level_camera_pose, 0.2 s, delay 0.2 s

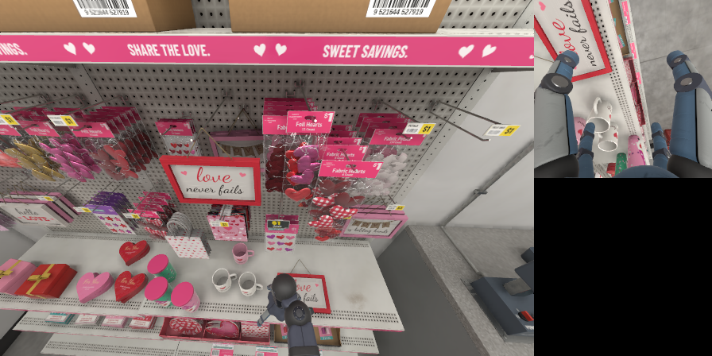R 50 825 175, 0 100 0, -89 0 -46, 150, tips 0 -86 147, 86 0 147, 0 86 147, -86 0 147. Base. Camera 1814, 0 66 75, 100 0 0
R513706294500600500411500454150t500500500i500500500m500500500r500500500 B500500500

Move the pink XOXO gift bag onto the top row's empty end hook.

R512707294500600500411500454150 B535415609
